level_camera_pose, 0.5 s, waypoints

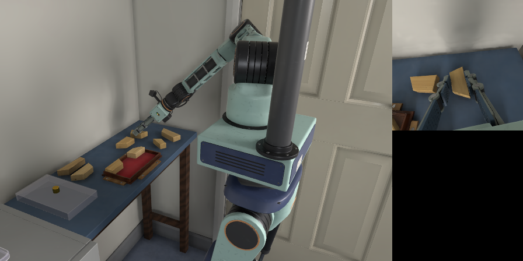R -247 586 1262, -71 69 15, 20 -1 98, 35. Base. Camera 625, 1 42 91, 100 -2 0
R438647566429569515520499598035 B500500500

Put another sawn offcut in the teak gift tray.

R438640562434572523532499595024
